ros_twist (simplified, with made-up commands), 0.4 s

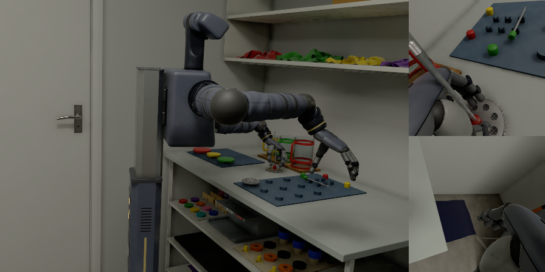R 400 -440 240, -1 0 -100, 87 -50 0, 96, tips 15 -12 123, 21 106 124, 4 106 125, -13 107 122, -28 104 102. L 587 422 38, -15 -31 -94, -88 47 -1, 30, tips 15 -24 124, 23 -69 125, 6 -70 126, -10 -41 66, -21 -39 60. Base. Camera -263 -1557 565, 23 96 -19, 97 -22 5

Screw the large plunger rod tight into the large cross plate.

right_twist: {linear: {x: 0.000, y: 0.000, z: 0.000}, angular: {x: 0.00, y: 0.00, z: 0.00}}
right_gripper: {position: 0.096}
right_thumb: {thumb_x: 0.000, thumb_y: 0.000, thumb_z: 0.000}
right_index: {index_x: 0.000, index_y: 0.000, index_z: 0.000}
right_middle: {middle_x: 0.000, middle_y: 0.000, middle_z: 0.000}
right_ring: {ring_x: 0.000, ring_y: 0.000, ring_z: 0.000}
right_little: {little_x: 0.000, little_y: 0.000, little_z: 0.000}
left_twist: {linear: {x: 0.003, y: 0.017, z: -0.022}, angular: {x: 0.01, y: 0.04, z: 1.64}}
left_gripper: {position: 0.030}
left_thumb: {thumb_x: 0.000, thumb_y: 0.000, thumb_z: 0.000}
left_index: {index_x: 0.000, index_y: 0.000, index_z: 0.000}
left_middle: {middle_x: 0.000, middle_y: 0.000, middle_z: 0.000}
left_ring: {ring_x: 0.000, ring_y: 0.000, ring_z: 0.000}
left_little: {little_x: 0.000, little_y: 0.000, little_z: 0.000}
cmd_vel: {linear: {x: 0.000, y: 0.000}, angular: {z: 0.000}}
